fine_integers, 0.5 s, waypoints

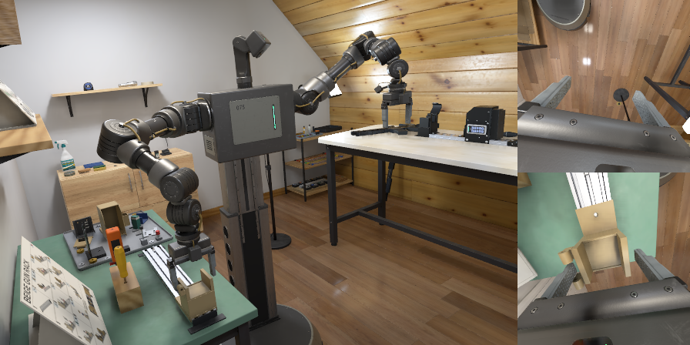R 496 -407 974, -1 0 -100, -12 99 0, 104. L 353 513 1282, 0 0 -100, 0 100 0, 110. Base. Camera 1423 -586 1527, -88 39 -27, 43 90 -9
49636,-40707,97436,1958,-31218,-40,10372,35315,51307,128174,-1,-31413,5,11000,0,0,0

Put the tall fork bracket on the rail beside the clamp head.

49587,-37795,105882,-390,-31232,-62,10372,35311,51314,128185,-6,-31416,3,11000,6,0,-1
